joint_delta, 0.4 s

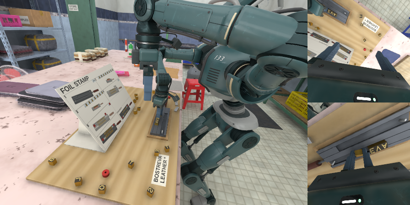R joints 93 9 -106 103 -91 74 -60, 363 33 48, 0 0 -100, 45 89 1, 23. L joints 131 48 -112 93 -63 98 -138, 454 265 309, 0 0 -100, 0 100 0, 110. Torso joints 300. Base. Camera 476 671 480, -10 -87 -48, -99 9 6

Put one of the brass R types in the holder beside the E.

R502499503499504503499490
